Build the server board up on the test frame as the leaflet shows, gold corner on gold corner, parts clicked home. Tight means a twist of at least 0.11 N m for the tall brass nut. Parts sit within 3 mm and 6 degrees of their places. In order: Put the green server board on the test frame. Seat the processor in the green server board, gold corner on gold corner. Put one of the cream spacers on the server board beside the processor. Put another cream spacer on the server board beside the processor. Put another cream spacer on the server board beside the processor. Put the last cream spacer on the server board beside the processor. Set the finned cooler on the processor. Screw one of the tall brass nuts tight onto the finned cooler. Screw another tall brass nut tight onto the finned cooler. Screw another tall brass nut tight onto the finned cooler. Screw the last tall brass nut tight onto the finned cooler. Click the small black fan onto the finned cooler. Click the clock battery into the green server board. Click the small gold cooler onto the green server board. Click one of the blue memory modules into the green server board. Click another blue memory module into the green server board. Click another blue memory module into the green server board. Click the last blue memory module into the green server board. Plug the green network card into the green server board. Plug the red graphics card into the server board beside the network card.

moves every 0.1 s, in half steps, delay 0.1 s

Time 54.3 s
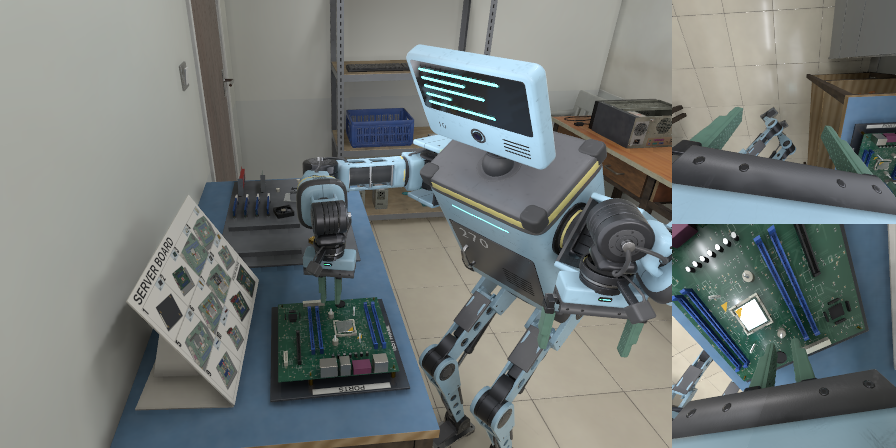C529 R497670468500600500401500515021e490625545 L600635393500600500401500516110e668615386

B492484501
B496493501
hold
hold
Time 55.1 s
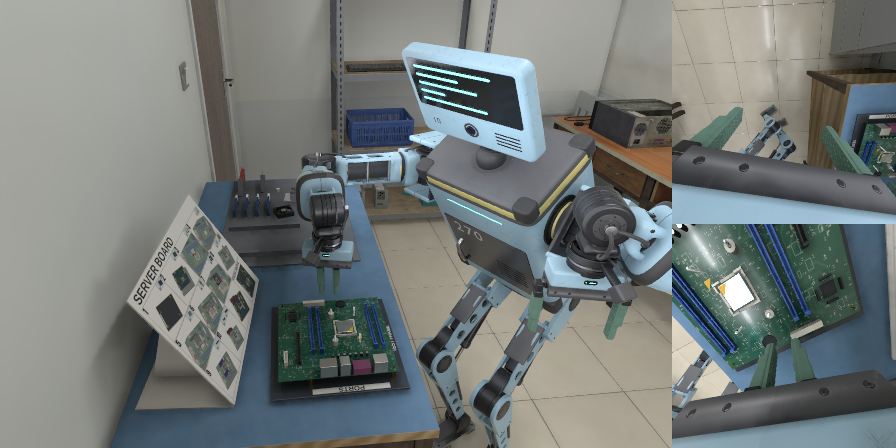C529 R496670474500600500401500514021e489625549 L599635399500600500401500516110e668615391

hold
R496500511500500500518
R492500528
R485500553
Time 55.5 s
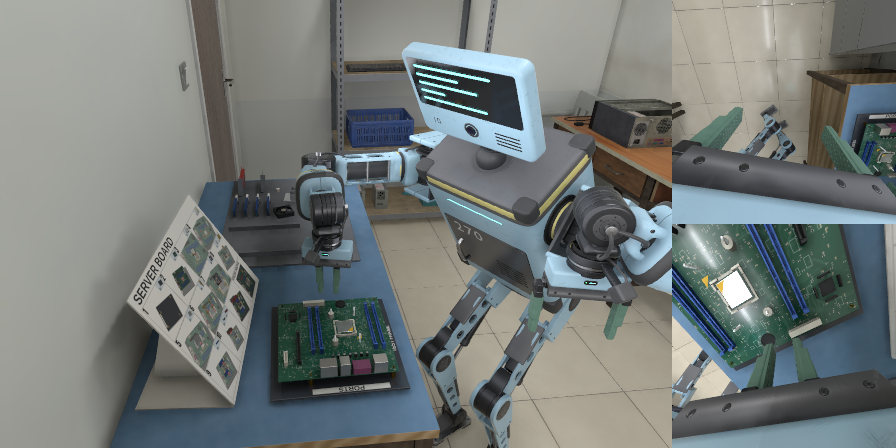C529 R495670477500600500401500514039e488625552 L599635399500600500401500516110e668615391

R478500572
R473500590
R469502601
R470502606
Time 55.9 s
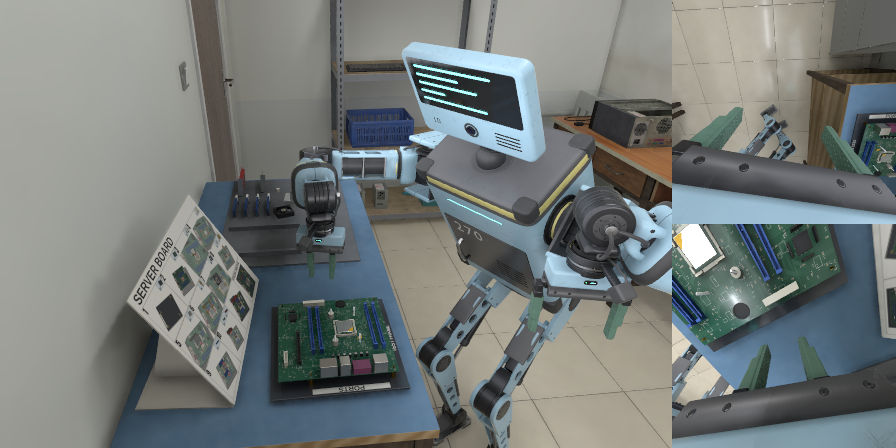C529 R490670495500600500401500514039e486627571 L599635399500600500401500516110e668615391

R470500606
R467498606
R469500604e521496603
R470500606
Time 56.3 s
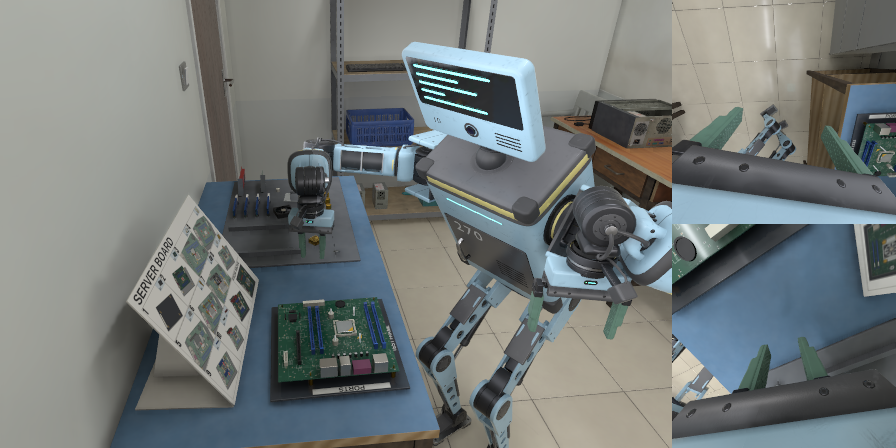C529 R483670518500600500401500514039e489627594 L599635399500600500401500516110e668614391

R469500607500502500500
R469502604
R469500604
R469500604
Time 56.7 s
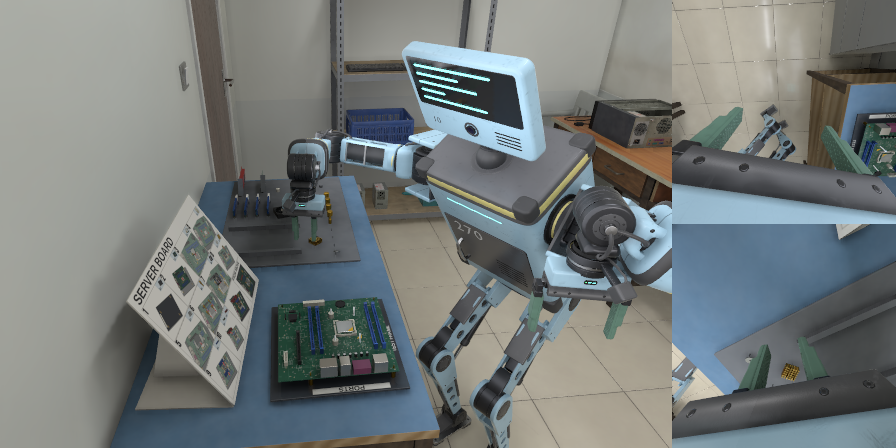C529 R477670542500600499401500515039e498628615 L599635399500600500401500516110e668614391

R469500604
R469500604
R469500604
R469500604
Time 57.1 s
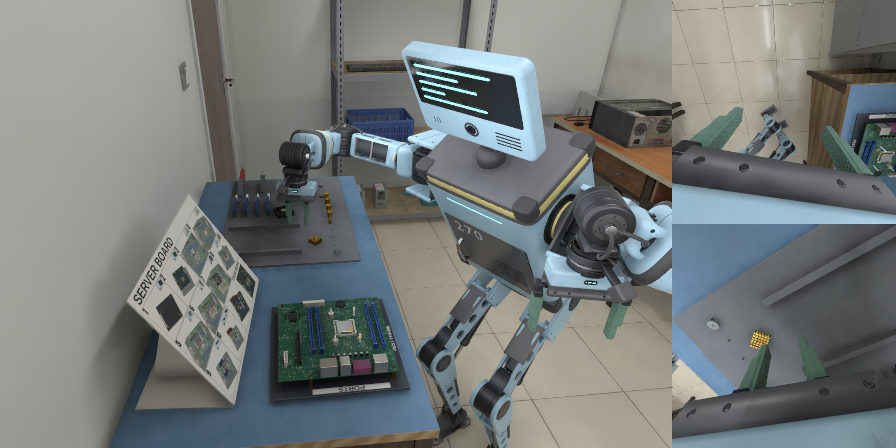C529 R470670565500600499401500515039e509628630 L599635399500600500401500516110e668614391

R469500604
R467502606
R469502604
R469502604501502502500e535504528
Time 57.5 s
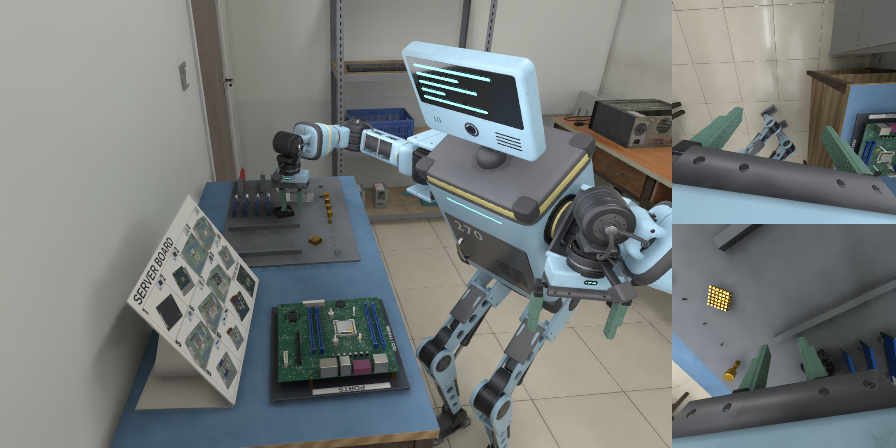C529 R465670585500600499401500515039e517628637 L599635399500600500401500516110e668614391

R469502604e531506523
R470502606e524504519
R470504606
R470506606
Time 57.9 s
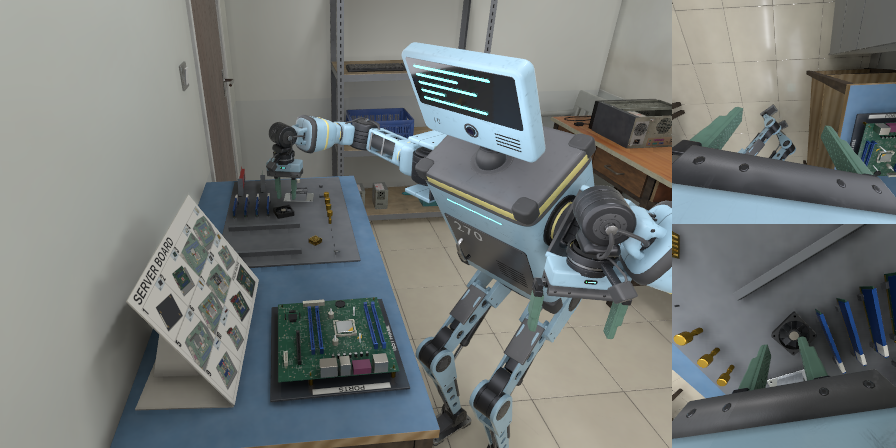C529 R457671611500600499401500516039e526628643 L599635399500600500401500516110e668615391

R469508604
R467508606
R469512604502502499500
R469516601
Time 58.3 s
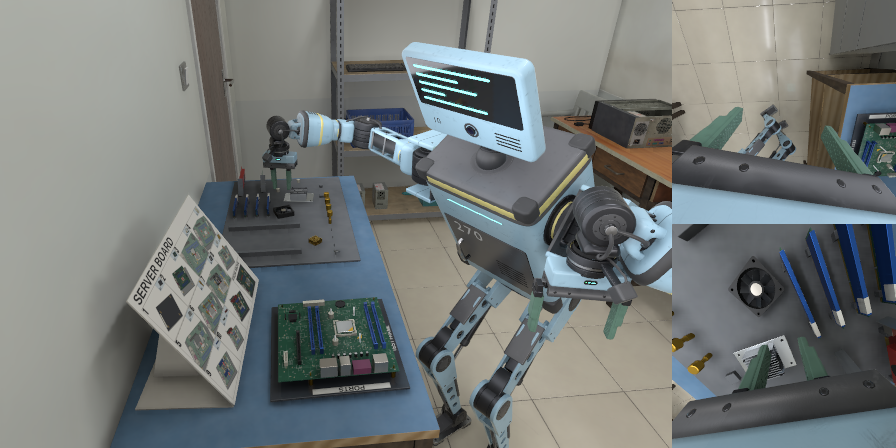C529 R451673634500600499401501516039e526628643 L599635399500600500401500516110e668615391

R471518597501500502500
R476520579
R482524555
R488524532
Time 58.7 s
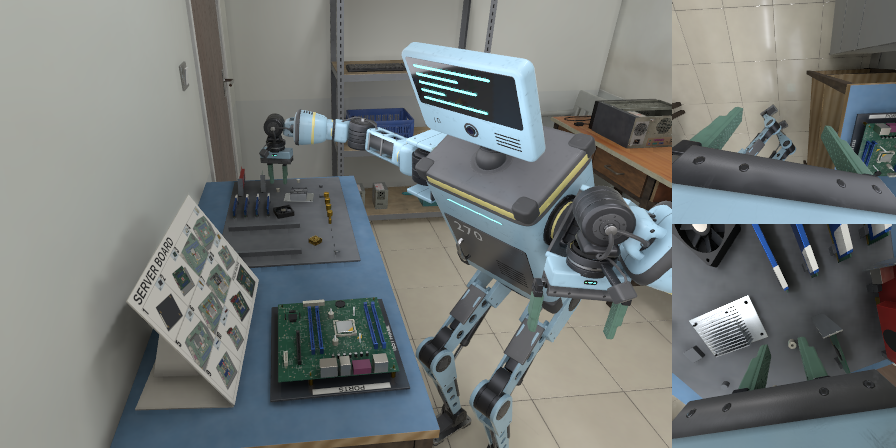C529 R446677652500600499401500516039e522628640 L599635399500600500401500516110e668615391

R493520517
R497512508
hold
R499500498
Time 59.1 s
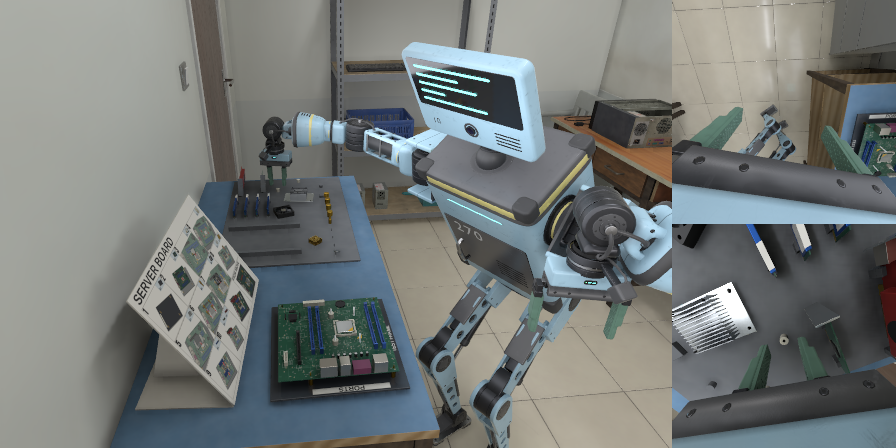C529 R445680654500600500401500517039e521628640 L599635399500600500401500516110e668615391

hold
hold
hold
R499512498
R500524497
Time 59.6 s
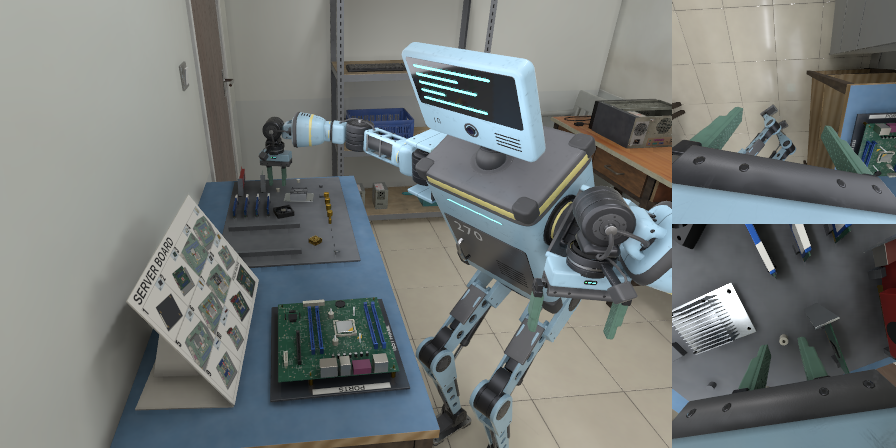C529 R445680654500600500401500516039e521628640 L599635399500600500401500516110e668615391

R500528497
R500524500
R500514500
hold
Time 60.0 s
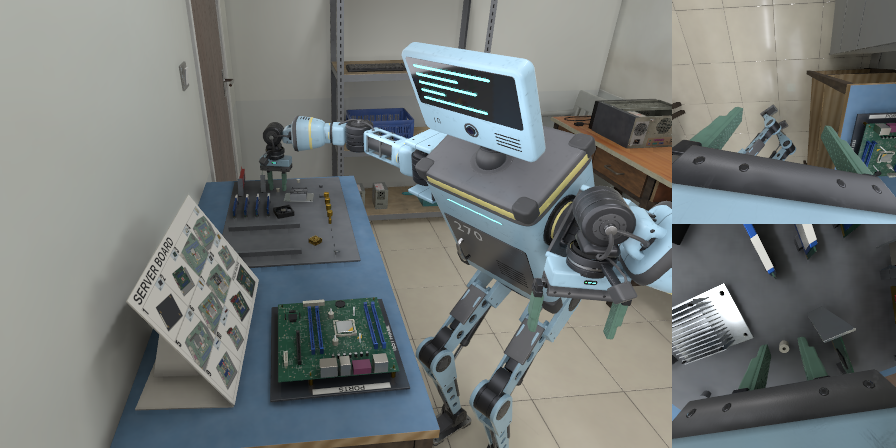C529 R445686654500600500401500516039e521629640 L599635399500600500401500516110e668615391

hold
R500500500
R500500500500500500461
hold
hold
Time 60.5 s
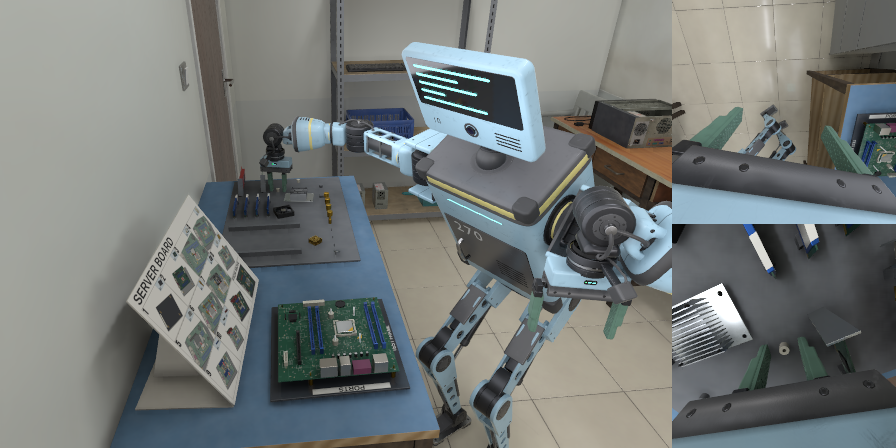C529 R445686654500600500401500516028e521628640 L599635399500600500401500516110e668615391

hold
hold
hold
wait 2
R500488500
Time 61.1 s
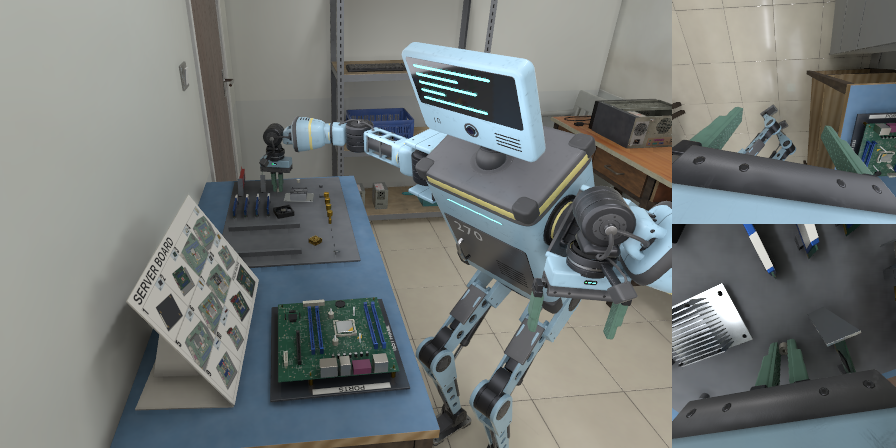C529 R445686654500600500401500516012e521628640 L599635399500600500401500516110e668615391

R500472500
R500448497
R500428494
R504420483
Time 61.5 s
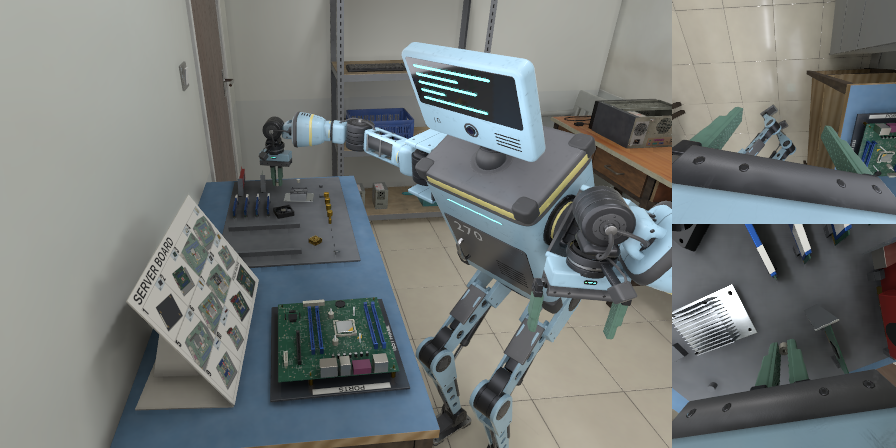C529 R445675653499600500401500517012e521628640 L599635399500600500401500516110e668615391

R508428467
R516454446e509504508 Le499500498
R523482429
R527494413
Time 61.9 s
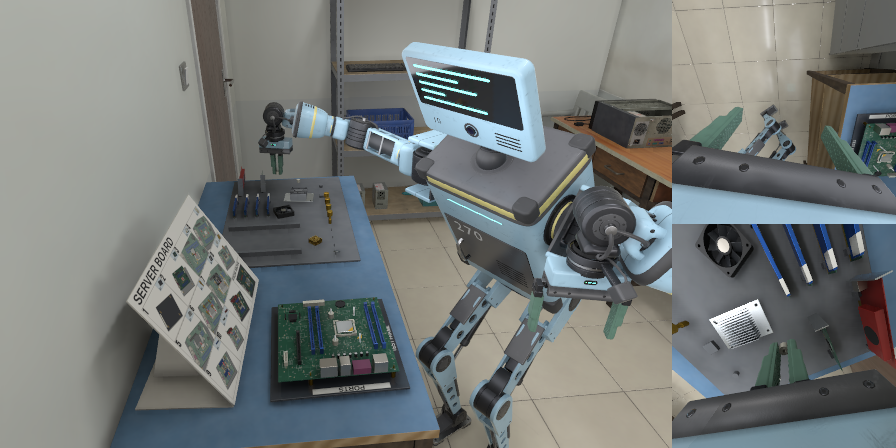C529 R448665642499600500401499516012e523628642 L599635399500600500401500516110e668615391

R534498402
R535498395
R535498395
R534500396
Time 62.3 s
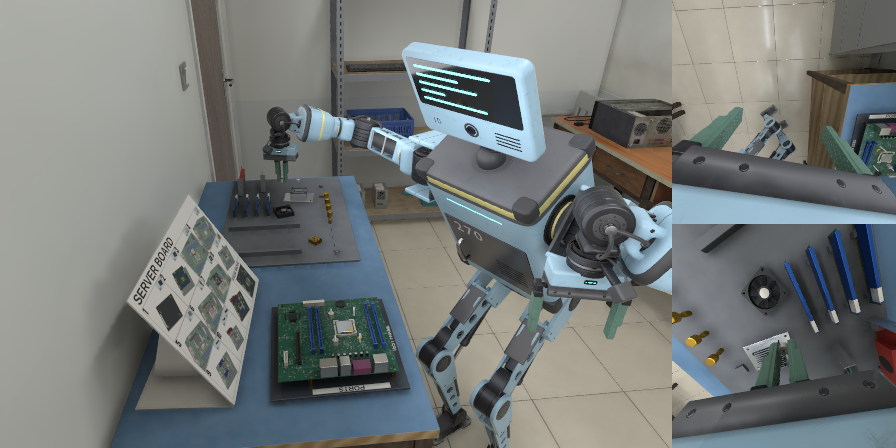C529 R456664621499600501401499516012e526627643 L599635399500600500401500516110e668615391

R534500396
R533498394
R534498393
R535498395
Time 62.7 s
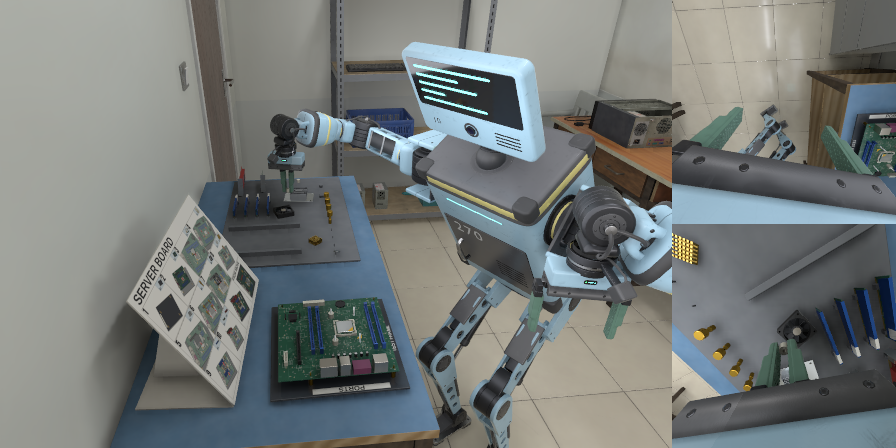C529 R463663598499600501401499517012e523627641 L599635399500600500401500516110e668615391

R534498396499500498500
R534498396
R532498397
R534498396
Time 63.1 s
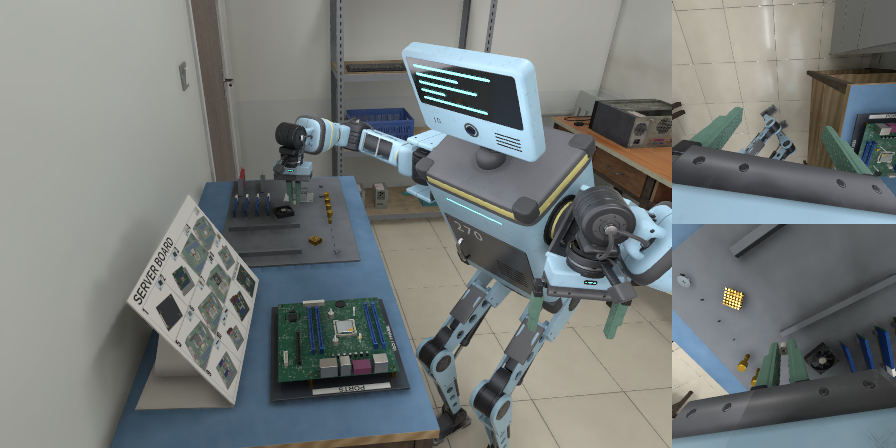C529 R470663575500600500401500517012e514628634 L599635399500600500401500516110e668615391

R535498397e451494450 Le501500502
R534496399e450488446
R532494397
R534498396
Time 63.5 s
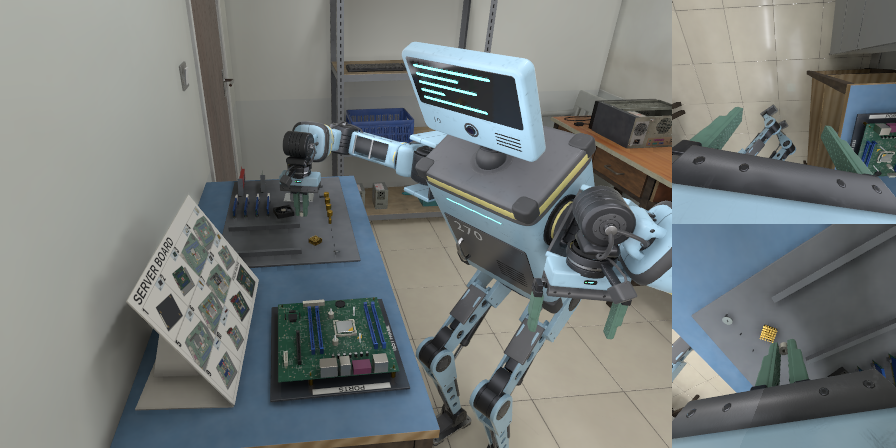C529 R477662552500600500401500517012e502626622 L599635399500600500401500516110e668614391

R534498396499498498500
R534498399
R534498399e459488411
R532496397
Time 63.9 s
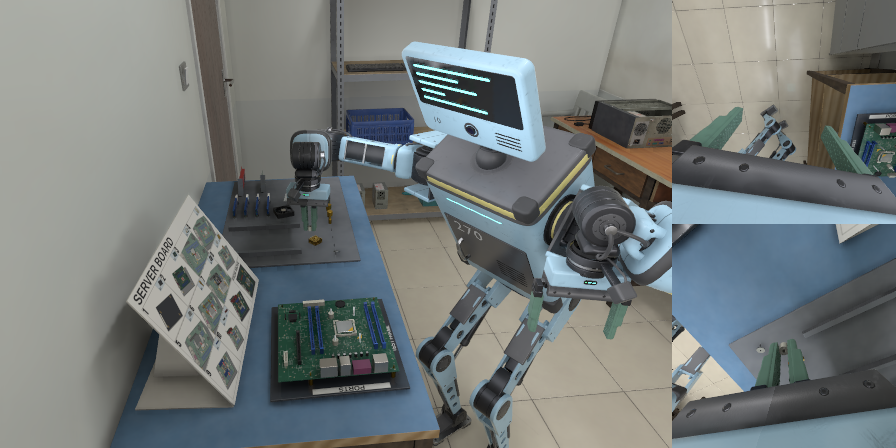C529 R484661530500600500401500516012e492625604 L599635399500600500401500516110e668614391

R534496396
R534498396
R535498397
R534496399e491484399
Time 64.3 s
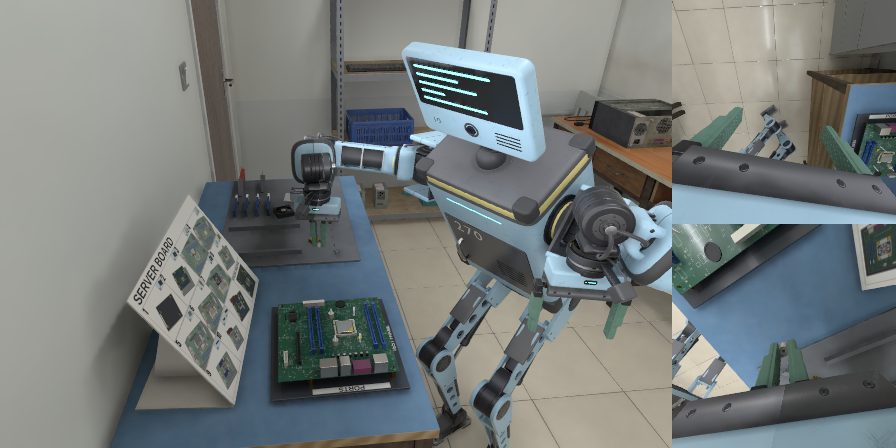C529 R491661507500600500401500516012e487623581 L599635399500600500401500516110e668614391

R532496397
R534498396
R535500397500500500500
R534496396
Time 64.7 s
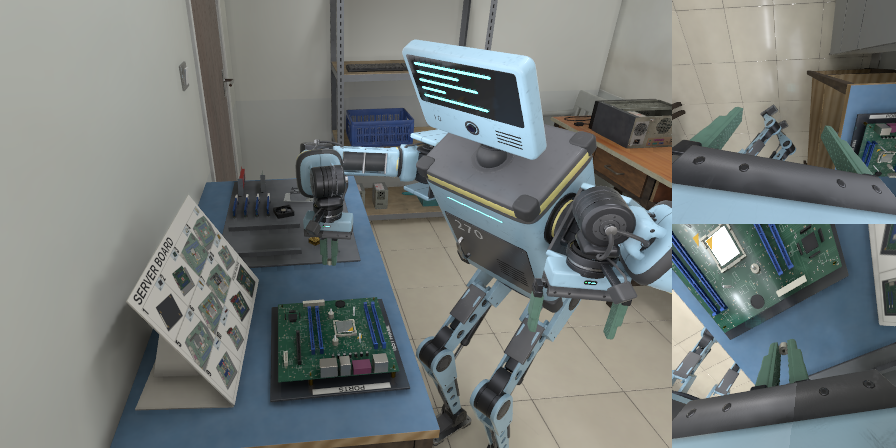C529 R499660485501600501401501516012e487621558 L599635399500600500401500516110e668614391

R532496397
R532496397
R534496399
R532498400
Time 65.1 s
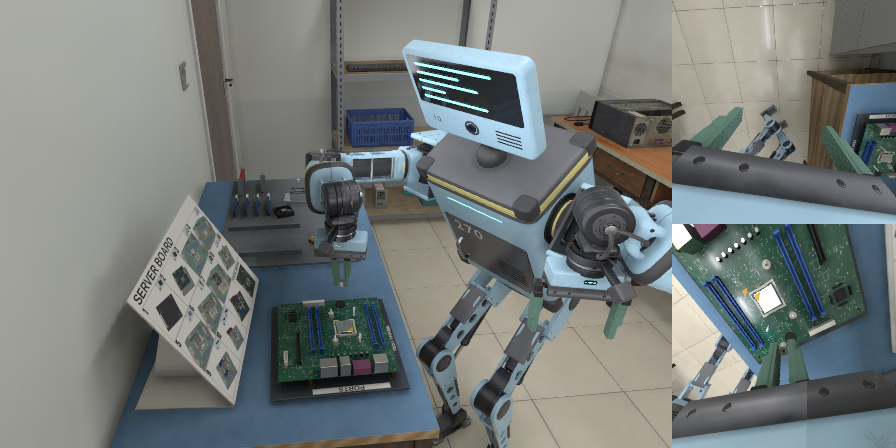C529 R506659462501600501401501516012e495619536 L599635399500600500401500516110e668614391

R531500404
R525510419
R520524438
R511540461
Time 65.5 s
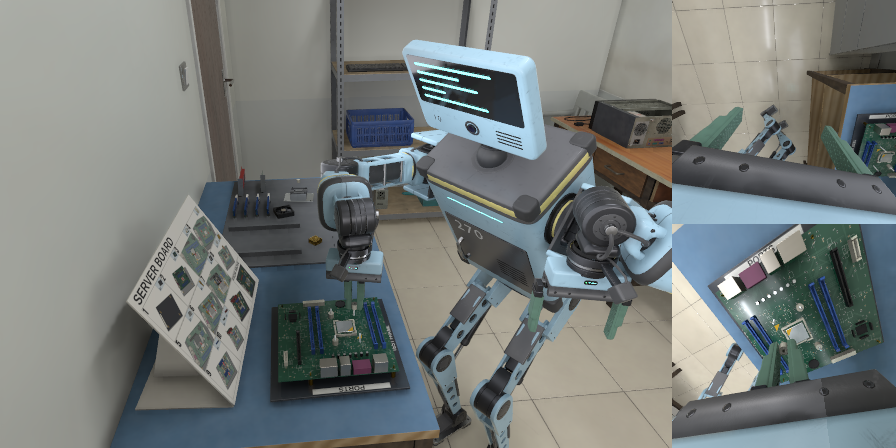C529 R512661444501600501401501516012e505619519 L599635399500600500401500516110e668614391

R506550479
R502542493
R500530497
R500514500
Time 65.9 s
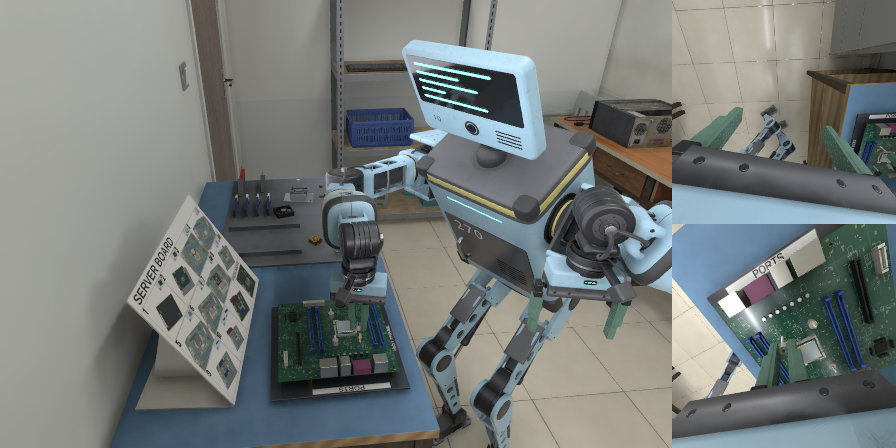C529 R512670441501600500401500516012e507624517 L599635399500600500401500516110e668614391

R500506500
hold
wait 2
R503502503500498500500
R507504505500498503500
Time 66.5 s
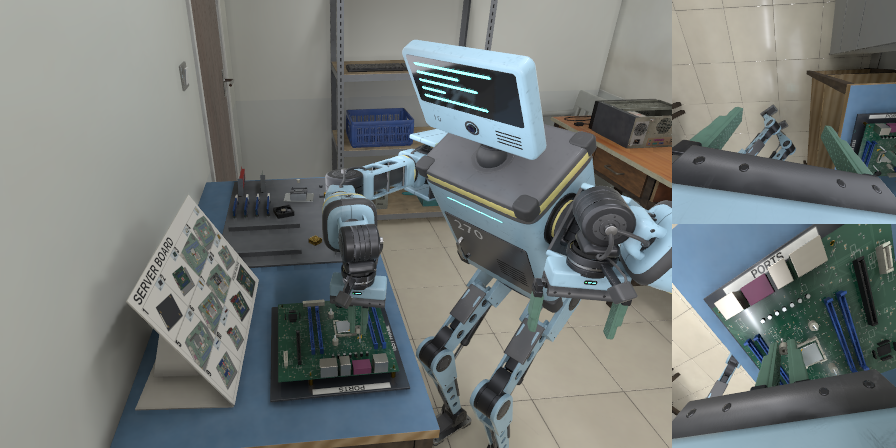C529 R512671441501600500401500516012e506624517 L599635399500600500401500516110e668614391

R505508503
R501508502500500500500
R500510500
R500510500
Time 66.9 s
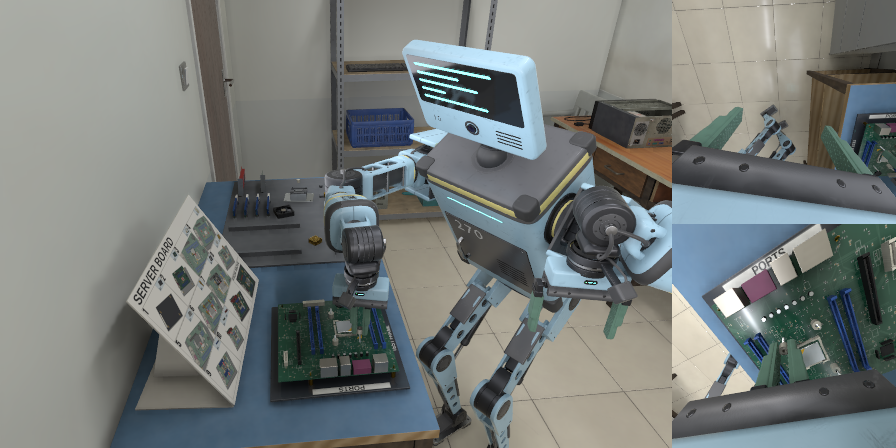C529 R513673442500600500401500515012e506625518 L599635399500600500401500516110e668614391

R500510500
R500510500
R500510500
R500510500
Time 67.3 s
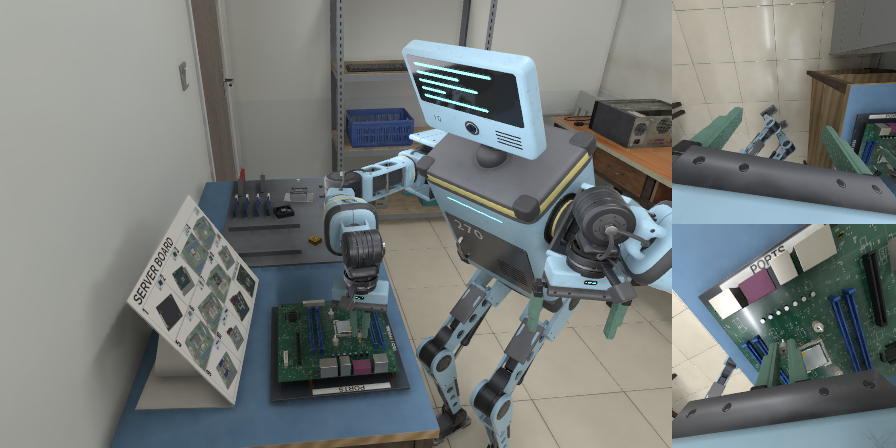C529 R513675442500600500401500515012e506626518 L599635399500600500401500516110e668614391

R500508500
R500510500
R500510500
R500510500
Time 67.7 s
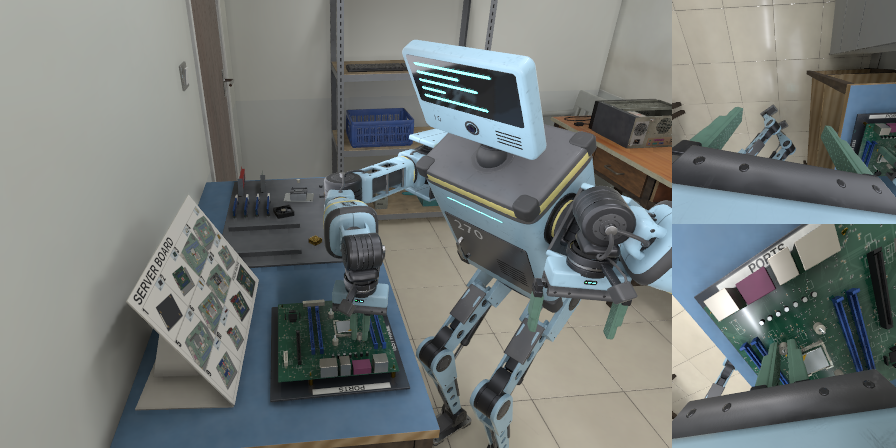C529 R513677442500600500401500515012e506628518 L599635399500600500401500516110e668614391

R500510500
R500510500
hold
hold
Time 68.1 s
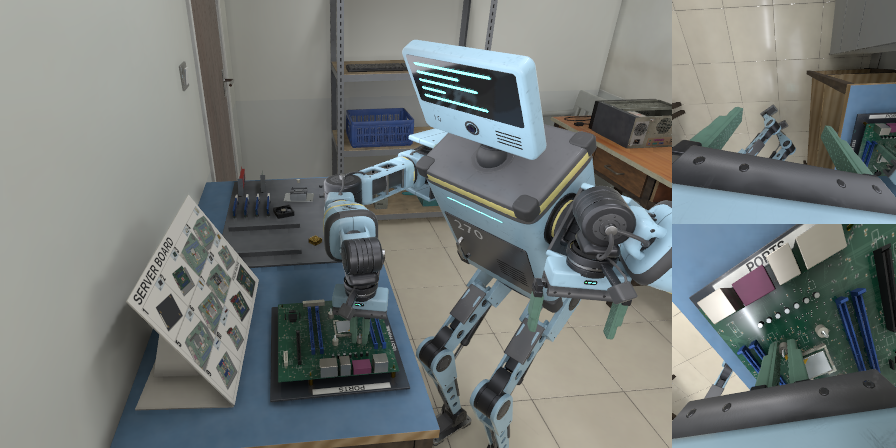C529 R513679442500600500401500515012e506628518 L599635399500600500401500516110e668614391

R500502500500500500510
hold
hold
hold
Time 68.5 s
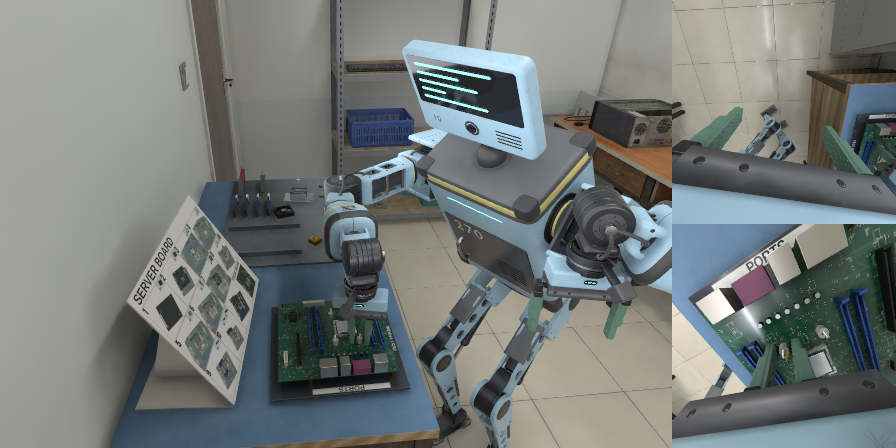C529 R513679442500600500401500515022e506629518 L599635399500600500401500516110e668614391

R500498500
R500488500
R500472500
R498448501
R495428504
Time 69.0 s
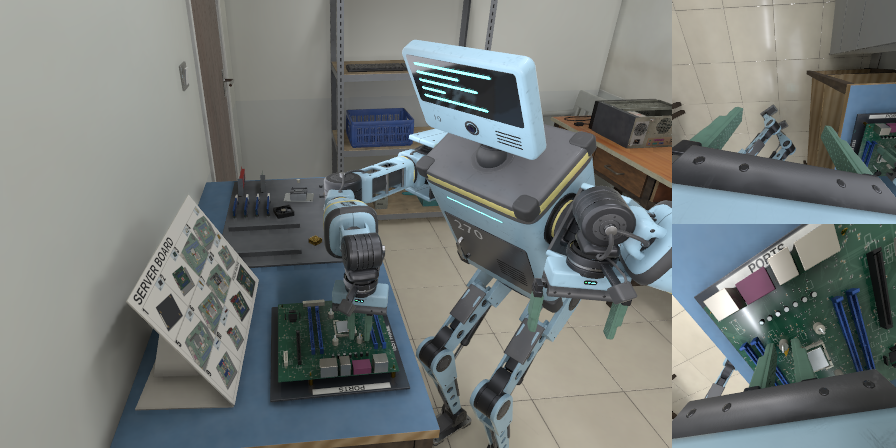C529 R513673442500600500401500515022e506625518 L599635399500600500401500516110e668614391

R488426516
R478438533
R464462553
R454486572
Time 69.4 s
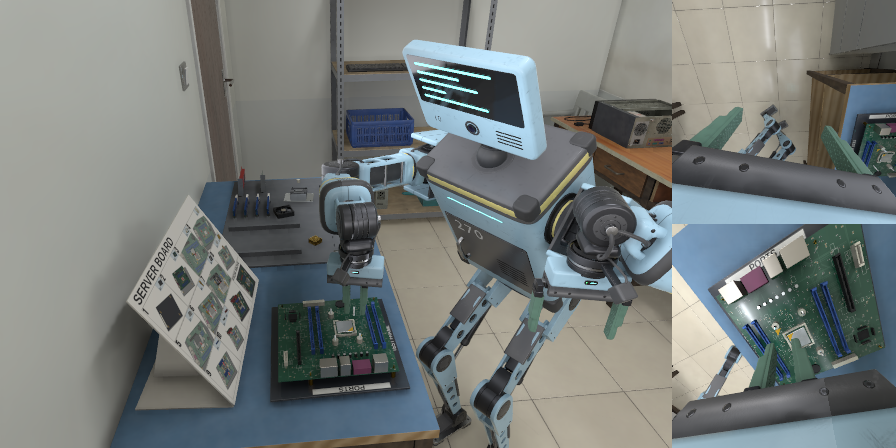C529 R508660449499600500401499515022e502619524 L599635399500600500401500516110e668614391

R446500584
R446504590
R446504593
R447502594
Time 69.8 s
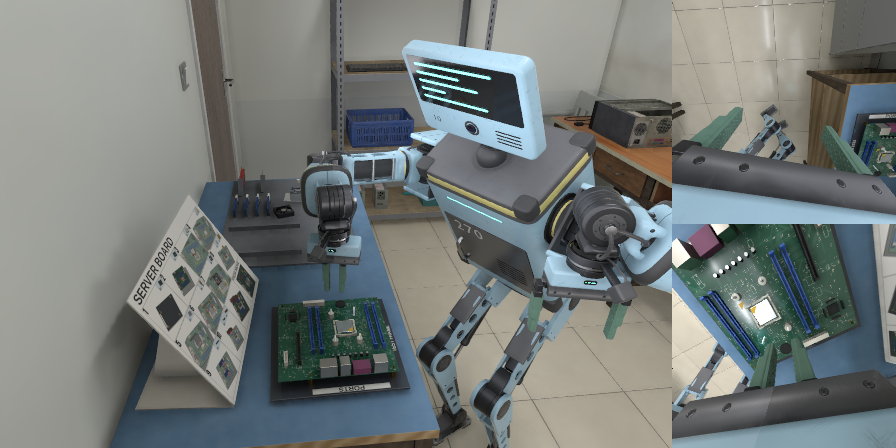C529 R497660468499600500401499515022e491621543 L599635399500600500401500516110e668614391

R448502596
R451502596
R454504596
R455504598
